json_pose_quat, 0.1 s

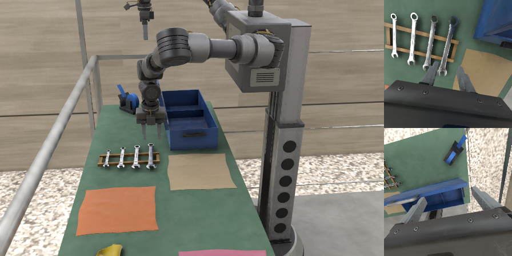R 498 -353 418, 0 0 -100, 0 -100 0, 110. L 492 184 122, 0 -14 -99, -100 1 0, 45. Base. Camera 497 1580 786, -11 -90 -41, -99 12 0
{"right": {"position": [0.498, -0.353, 0.418], "rotation": [0.000, -1.000, 0.000, 0.000], "gripper": 0.110}, "left": {"position": [0.492, 0.184, 0.122], "rotation": [0.049, 0.701, -0.709, 0.048], "gripper": 0.045}, "base": [0.000, 0.000, 0.000]}

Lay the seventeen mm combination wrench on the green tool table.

{"left": {"position": [0.495, 0.177, 0.098], "rotation": [0.049, 0.698, -0.713, 0.048], "gripper": 0.033}}
